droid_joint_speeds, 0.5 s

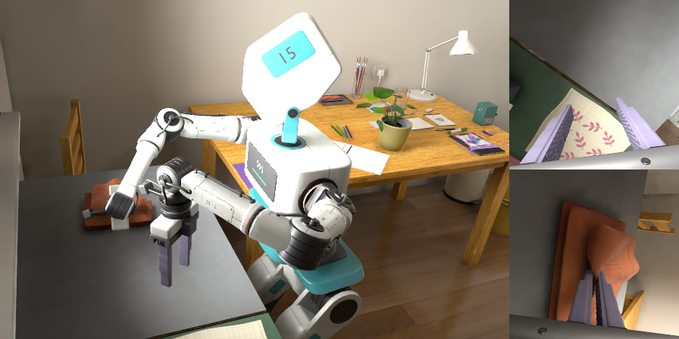R joints 103 3 -128 67 -89 111 60, 514 -244 835, -8 -81 -58, -6 -57 82, 7. L joints 118 46 -98 98 111 -100 7, 448 229 958, 0 0 -100, -71 -70 0, 69. Torso joints 233. Base. Camera 670 1104 1739, -36 -80 -49, -92 37 8

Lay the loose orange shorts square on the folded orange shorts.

[-0.02, -0.02, 0.01, -0.05, 0.00, -0.01, -0.02, 0.96, 0.00, 0.00, 0.00, 0.00, 0.00, 0.00, 0.00, 0.46, 0.000, 0.000, 0.000, 0.000]
